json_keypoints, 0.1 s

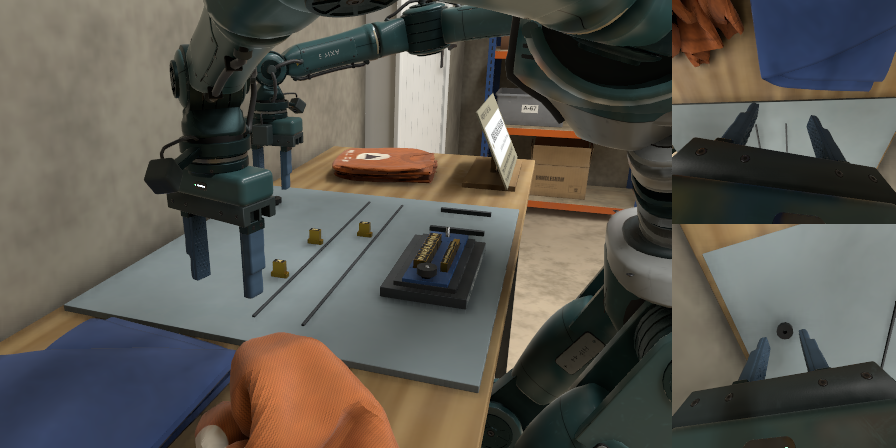R 590 -164 55, 0 1 -100, -100 -1 0, 42. L 414 301 90, 0 0 -100, 97 -25 0, 68. Base. Camera 98 796 355, 33 -88 -34, -94 -35 -1
{"right": {"points": [590.6, -165.0, 175.3, 621.2, -163.4, 55.2, 559.5, -164.1, 55.3]}, "left": {"points": [413.5, 301.6, 210.4, 456.3, 290.3, 90.4, 370.7, 312.6, 90.4]}, "base": [0.0, 0.0, 0.000]}

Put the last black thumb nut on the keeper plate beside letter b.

{"right": {"points": [590.0, -164.8, 172.4, 620.7, -163.4, 52.4, 559.0, -163.8, 52.4]}}
